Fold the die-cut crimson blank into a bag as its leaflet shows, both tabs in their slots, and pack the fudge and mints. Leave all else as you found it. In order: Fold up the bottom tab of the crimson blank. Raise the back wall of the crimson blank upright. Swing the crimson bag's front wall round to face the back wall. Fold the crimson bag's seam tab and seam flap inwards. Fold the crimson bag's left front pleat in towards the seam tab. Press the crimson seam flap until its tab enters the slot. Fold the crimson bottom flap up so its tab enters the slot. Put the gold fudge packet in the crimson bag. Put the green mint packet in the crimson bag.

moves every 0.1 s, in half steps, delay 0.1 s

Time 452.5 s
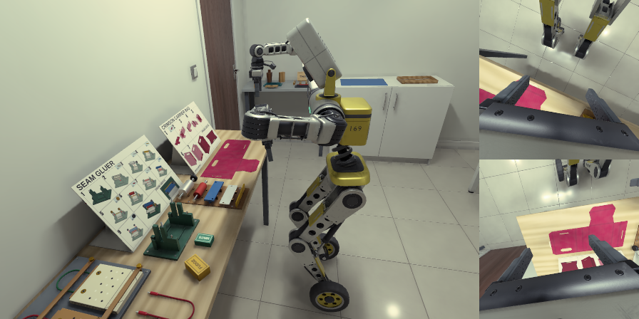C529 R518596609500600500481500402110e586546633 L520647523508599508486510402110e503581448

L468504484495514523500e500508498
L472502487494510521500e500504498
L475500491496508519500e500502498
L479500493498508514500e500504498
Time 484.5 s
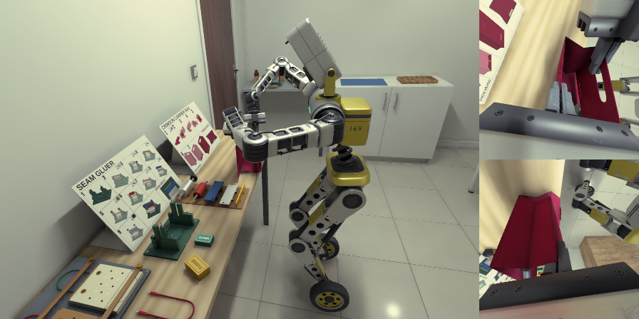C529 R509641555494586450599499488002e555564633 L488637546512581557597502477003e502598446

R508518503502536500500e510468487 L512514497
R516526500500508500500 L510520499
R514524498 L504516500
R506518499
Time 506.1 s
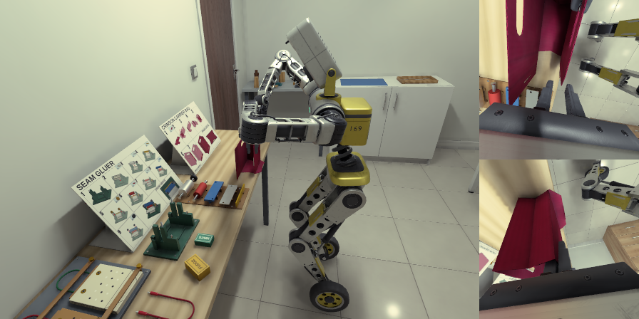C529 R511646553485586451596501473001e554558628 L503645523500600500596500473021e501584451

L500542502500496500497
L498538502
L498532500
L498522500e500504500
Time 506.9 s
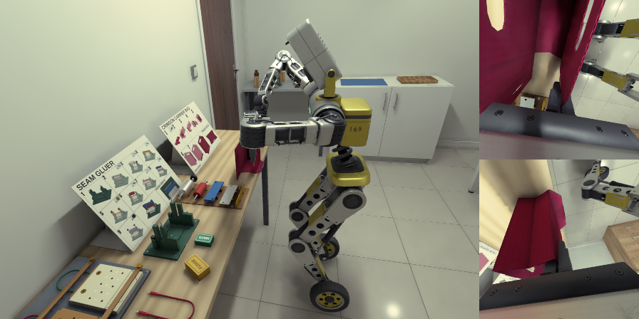C529 R511646553485586451596501473001e554559628 L503654523499600500597501474000e501589451

hold
L498500502500502500500
L494500503500516500500
L491500505500532498500
L485500508500552498500
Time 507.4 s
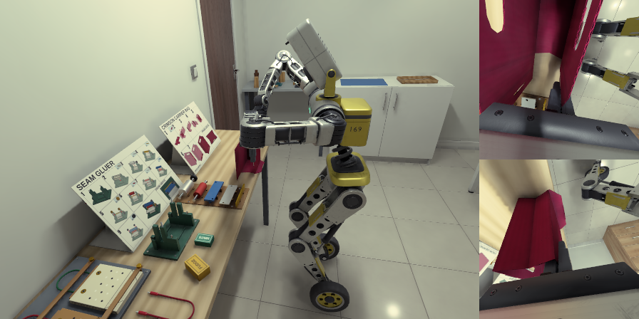C529 R511646553485586451596501473001e554559628 L502654523499600500594501467000e501589452

L481500510500568500500
L482500514500574500500
L484500516500574500500
L486500520500574498500
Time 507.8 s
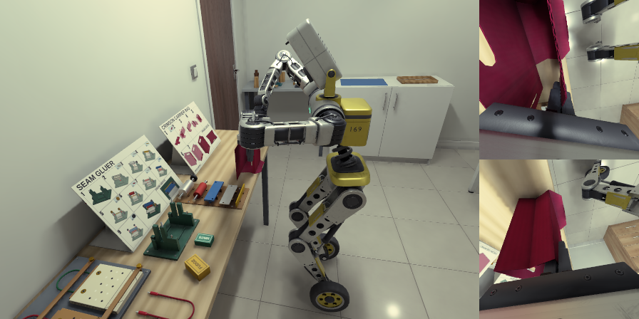C529 R511645553485586452596501473001e555558628 L498654526499600500561500421000e500590454

L489500522500576498500e496498517
L493500523500576498500
L495500523500574500500
L499500522500574498500
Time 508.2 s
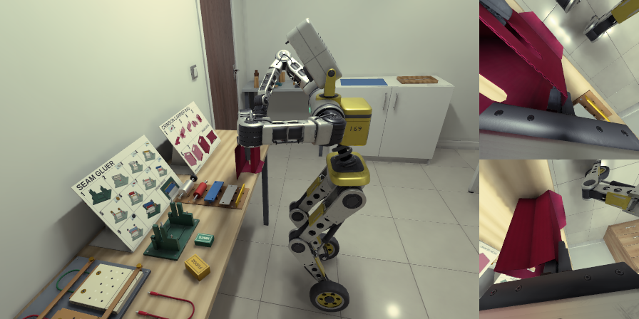C529 R511646553485586452596501473001e554558628 L496654530499600500517500401000e499590459

L501500522500576498500
L505500522500576498500
L507500521500576500500
L511500521500574500500
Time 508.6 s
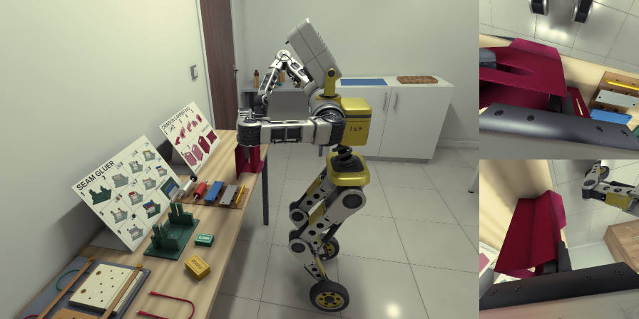C529 R511646553485586452596501473001e554558628 L497654534499600500461500408000e498592463

L512500519500574498500
L514500516500576498500e500494514
L514500512500576500500e499496512
L507500505500568500500e500500502
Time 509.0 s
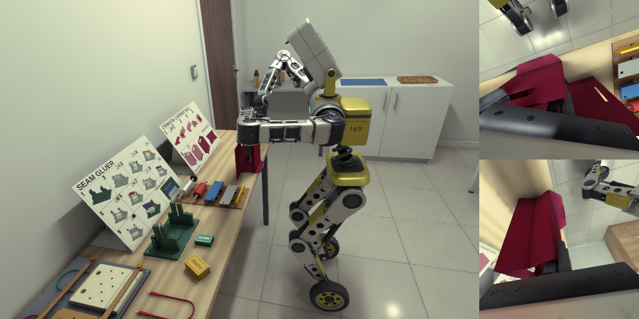C529 R511646553485586452596501473001e554558628 L499654538500600500418500443000e498591467

Re492504497 L497500494500554500500
L492500485500534500500
L492500481
L494500481502496500500
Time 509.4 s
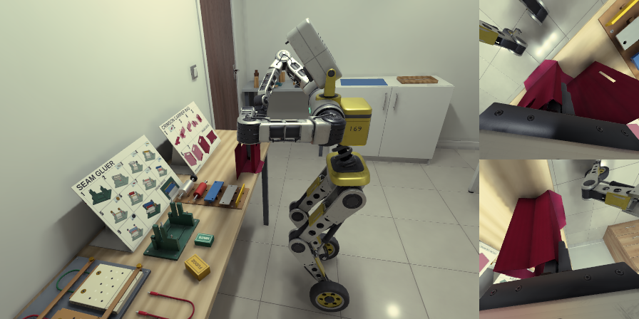C529 R511646553485586451596501473001e554558628 L499654536499600500403499475000e498591464

L497500478502484500500
L500500482500480500500
L501500488500482498500
L501500494500490498500
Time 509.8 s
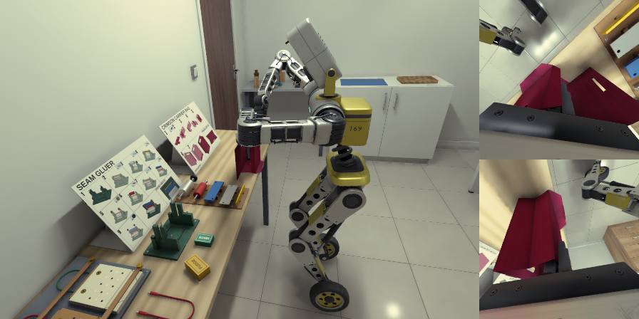C529 R511646553485586451596501473001e554558628 L499654532499600500407499463000e499591460

hold
hold
L494500503500500500514
L488498503500498500500
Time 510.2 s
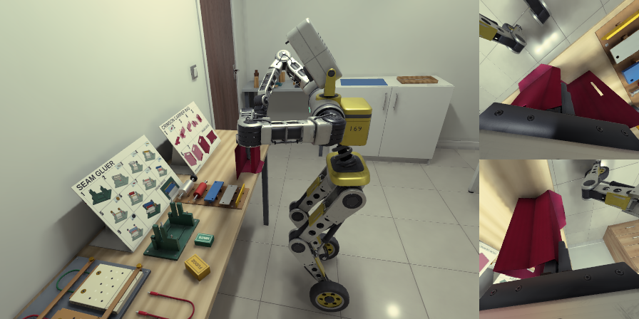C529 R511646553485586451596501473001e554558628 L499654532499600500408500462000e499591460

L488488501500492500500
L494476499500482498500
L498476496500458498500
L497480494500434500507
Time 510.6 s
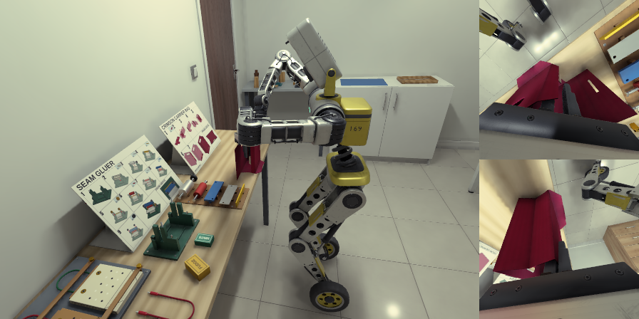C529 R511646553485586451596501473001e554558628 L497650532500600500412500452014e499589460

L499488492500416500500
L501492492500410500506
L503498494500408500500
L503500494500406500506
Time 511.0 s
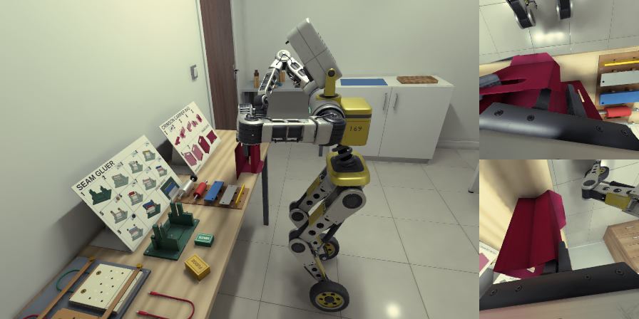C529 R511646553485586451596501473001e554558628 L497648530499600500465500406027e499588458

L505500495500406500500
L505500495502406500506e503488494
L506502497502406500500
L508502497500406500504
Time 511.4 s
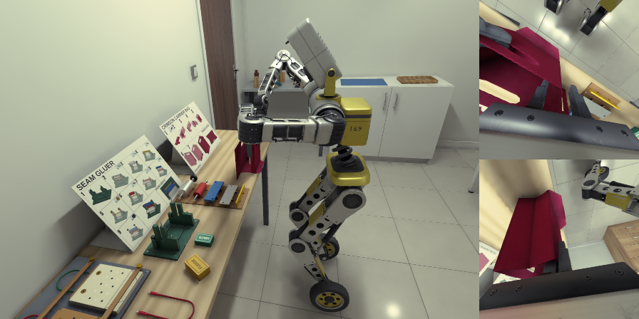C529 R511646553485586451596501473001e554558628 L498648529499600500526501403039e500586457

L508502499500406498500
L508506501500408500500
L508512501500416500500
L508516501500426500500
